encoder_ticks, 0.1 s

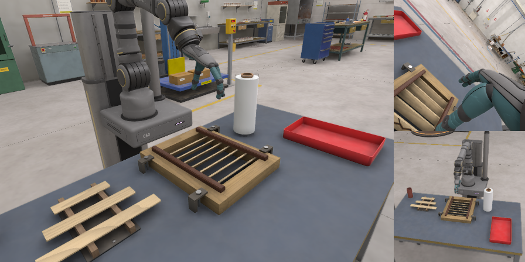R joints 0 -9 -4 115 3 38 -5, 466 -7 238, 0 0 -100, 100 0 0, 81, tips 13 -10 103, 20 89 104, 5 90 105. Torso joints 449. Base. Camera 912 -431 420, -68 59 -44, 67 75 -3
2045,1942,2005,3353,2077,2477,1990,81,13,-10,103,20,89,104,5,90,105,449,0,0,2048

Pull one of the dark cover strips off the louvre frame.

2045,1941,2005,3354,2077,2476,1989,81,13,-10,103,20,89,104,5,90,105,449,25,25,2061
